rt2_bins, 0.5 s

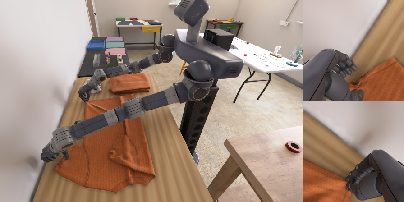R 683 -224 828, 14 0 -99, 99 0 14, 0, tips 15 35 125, 22 49 125, 4 48 126, -12 47 122, -28 49 109. L 733 237 846, 0 0 -100, -88 47 0, 42, tips 15 -18 124, 21 -76 126, 4 -75 126, -12 -76 122, -28 -78 109. Base. Camera 411 699 1507, -20 -76 -62, -97 22 4

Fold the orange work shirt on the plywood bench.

0 128 128 128 128 128 128 255 128 128 128 128 128 128 128 128 128 128 128 128 128 128 128 128 128 108 128 128 128 141 128 128 128 128 128 128 128 128 128 128 128 128 128 128 128 128 128 128
